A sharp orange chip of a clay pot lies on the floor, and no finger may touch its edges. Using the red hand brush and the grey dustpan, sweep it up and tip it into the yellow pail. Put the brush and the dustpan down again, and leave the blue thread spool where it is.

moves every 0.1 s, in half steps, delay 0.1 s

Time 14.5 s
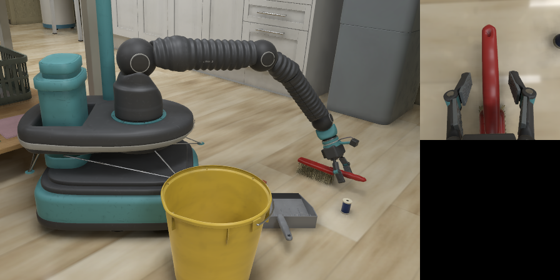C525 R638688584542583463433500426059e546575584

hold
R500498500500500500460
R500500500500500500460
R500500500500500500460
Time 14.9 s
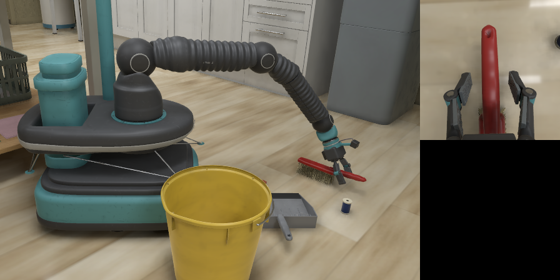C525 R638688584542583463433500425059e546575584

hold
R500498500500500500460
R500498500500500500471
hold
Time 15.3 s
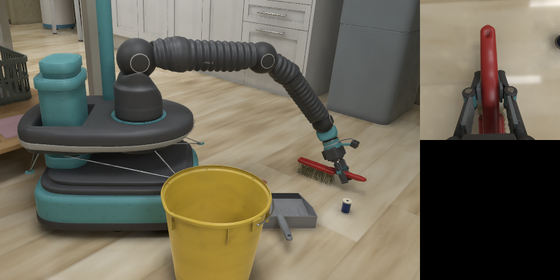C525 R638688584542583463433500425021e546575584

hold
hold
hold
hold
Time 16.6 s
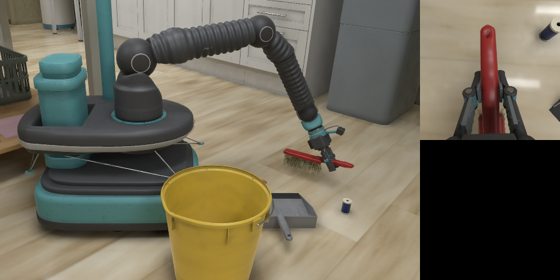C525 R621678591549581469446500416020e541550589

R433500525500466503500
R435500523501466504500
R438500523501466504500
R441498524500466503500
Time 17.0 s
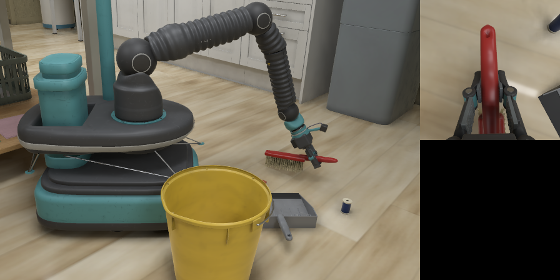C525 R607678596555582482470500405020e538542591

R442500522500466503500
R444502521501466501500
R444518521501468501500
R449534521501472501500
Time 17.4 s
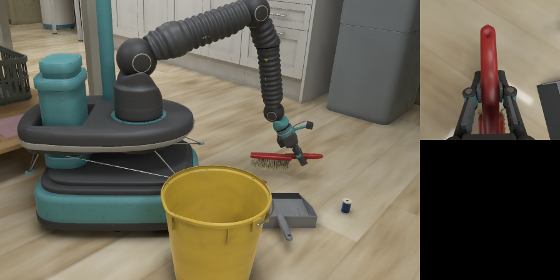C525 R595678601557582496494500400020e537539592

R468540512500482503500
R488536505500492503500
R497522500
R500506500500498503500
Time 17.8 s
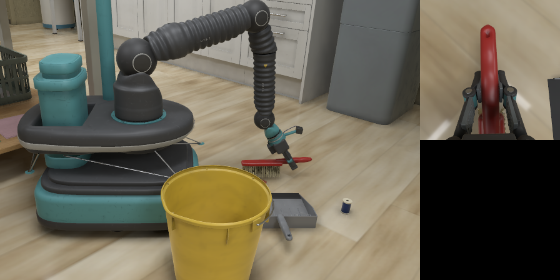C525 R589687603557582503505500400020e538545593

hold
hold
R501506483
R502512463
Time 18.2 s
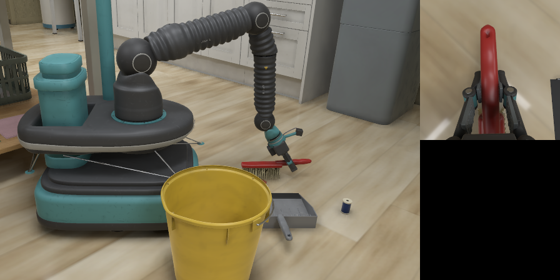C525 R589687603556583503506500400020e539545592

R501510451
R503502446
R502502439
R504502435
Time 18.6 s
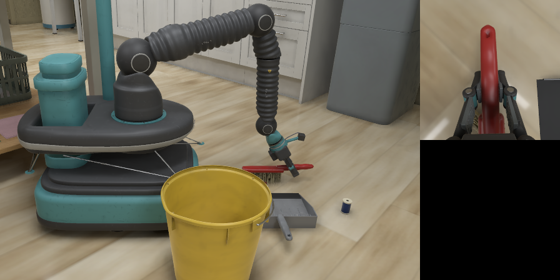C525 R590688592556583503506500400020e542545583

R505500439
R504498448
R502490458
R501480465
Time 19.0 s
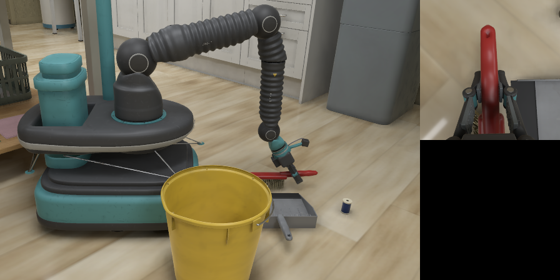C525 R591688580556583503506500400020e545544574

R503474468
R505474466
R501478462
R501482456
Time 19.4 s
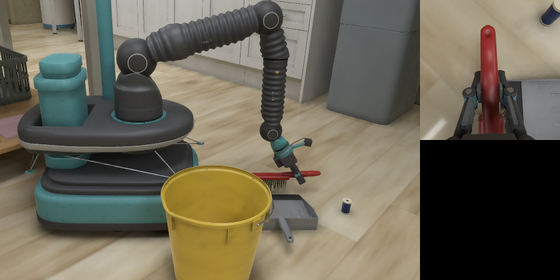C525 R591683573556583503506500400020e544539567

R504484453
R502486458
R500484482
R501482513
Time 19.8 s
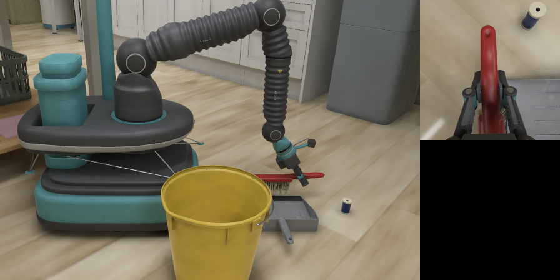C525 R591680564556583503506500400020e544536561

R499488549
R494498575
R493516579
R496530568
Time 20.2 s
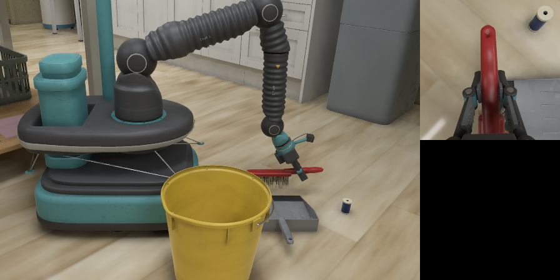C525 R591679575556583503506500400020e542536572

R497538545
R499534523
R498522507
hold
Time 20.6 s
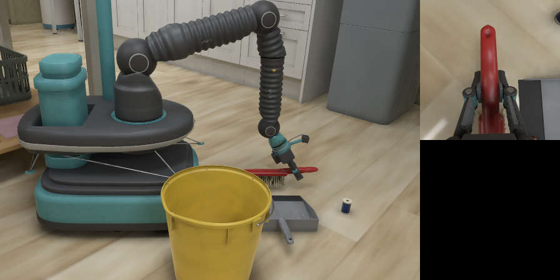C525 R590687583556583503506500400020e543543578

hold
hold
R502504466500502503500
R505508437
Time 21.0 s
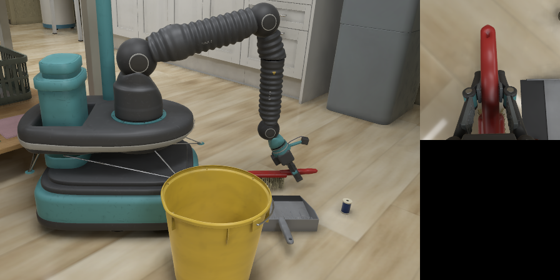C525 R591687581556583503505499400020e544544576

R504504429
R504498438
R503492444
R503490444
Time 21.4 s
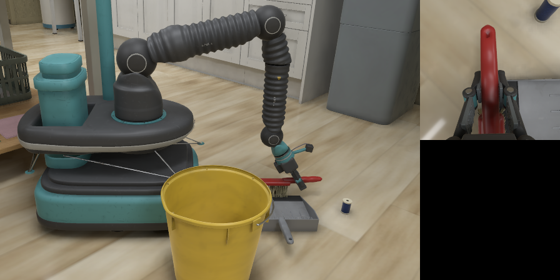C525 R592688567556583503505500400020e546544564

R502488445
R502490448
R503494452
R502498458
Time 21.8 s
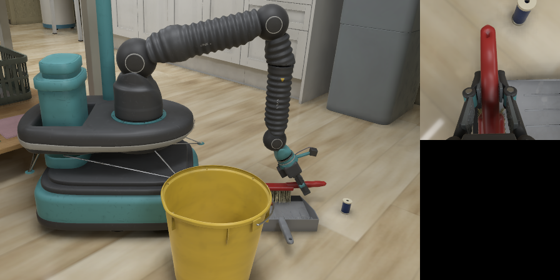C525 R592686556556583503505500400020e546542554

R500498473
R499498490
hold
hold
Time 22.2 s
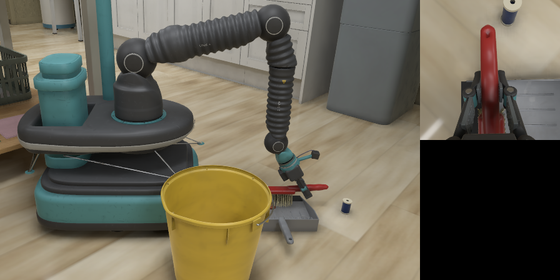C525 R592686553556583503505500400020e546542551

R499486514
R498472528
R498468555
R497474581
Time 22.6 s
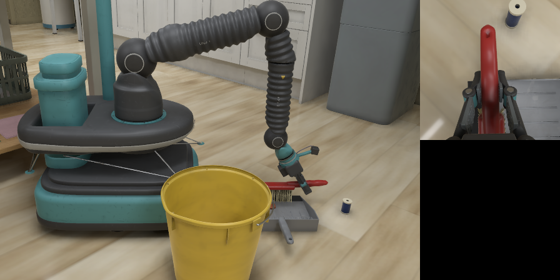C525 R592681559556583503505500400020e545538556

R493488595
R494496599
R494502599
R495506596
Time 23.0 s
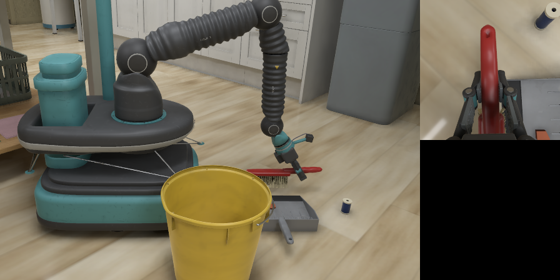C525 R591680580556583502505499400020e542537574

R495518579
R495530561
R496534538
R499528523
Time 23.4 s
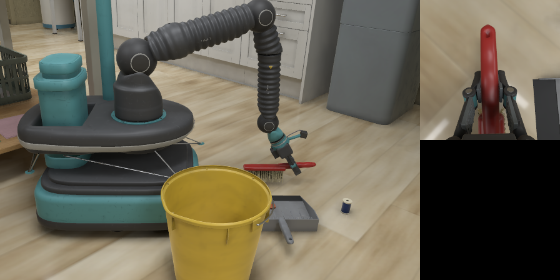C525 R590686593556583502505499400020e541543586

R500516508
hold
hold
hold
R500500500500500500540
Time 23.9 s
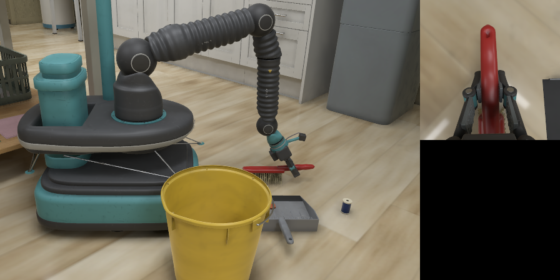C525 R590688594556583503505500400020e541545586

hold
hold
hold
hold
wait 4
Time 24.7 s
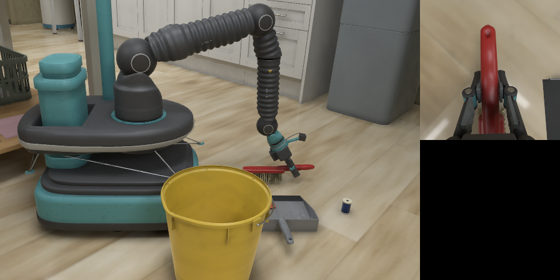C525 R590688594556583503505500400033e541545587

hold
hold
hold
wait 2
R492478500
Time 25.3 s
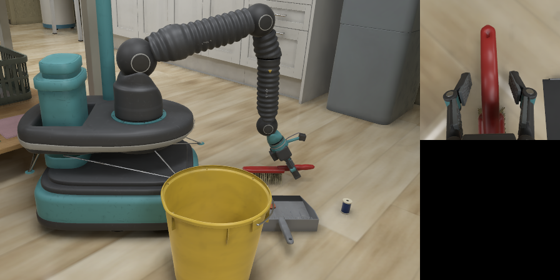C525 R590688594556583503505500400060e541545587

R482454498
R471426494500504500500
R464414484501508501500
R463422461501518501500
